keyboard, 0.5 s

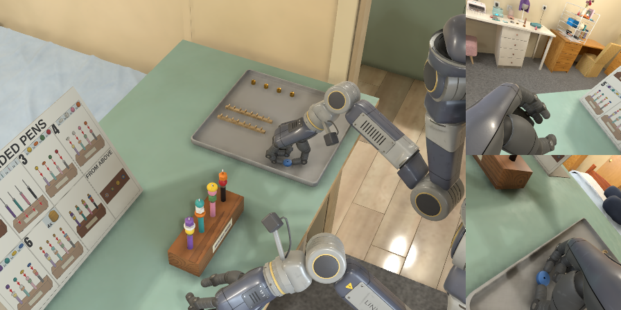R 135 1111 1105, 0 100 0, -100 0 4, 9, tips 17 30 106, 18 65 107, 6 44 74, -10 40 66, -21 39 59. L -59 952 628, -68 57 46, 56 0 83, 25, tips 15 -27 124, 21 -66 125, 4 -67 125, -12 -67 122, -27 -69 109. Base. Camera 1111, 0 70 72, 100 0 0

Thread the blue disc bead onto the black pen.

R> x2 thumb 0 1 -1 index 1 -2 -1 middle 0 0 -2 ring 0 0 -3 little 1 0 -3
